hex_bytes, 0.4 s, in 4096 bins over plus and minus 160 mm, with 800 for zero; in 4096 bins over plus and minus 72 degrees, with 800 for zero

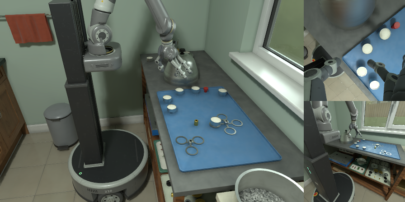R 93 568 1216, 9 98 15, 83 1 -56, 73, tips 0 -49 176, 30 124 157, 0 47 178, -30 124 157. Base. Camera 1508, -1 54 84, 100 2 0

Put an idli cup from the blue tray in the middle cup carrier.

43D9C79987F57F782A840800800800800800800800800800800800800800800800
